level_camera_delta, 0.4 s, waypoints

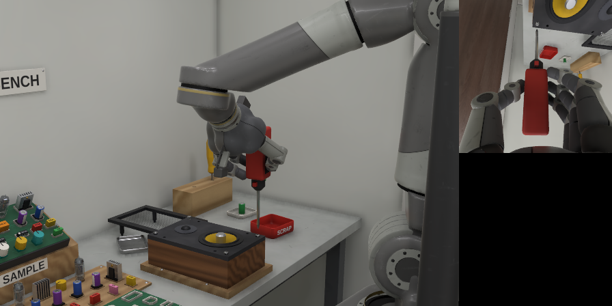R 60 294 1187, 37 63 68, -87 -2 48, 35, tips 0 -29 174, 30 29 178, 0 30 177, -30 29 178. Base. Camera 1341, 0 23 97, 100 -1 0

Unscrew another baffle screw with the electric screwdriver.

R500503499499501500485t500537482i500478493m500477493r500477493 B500500500
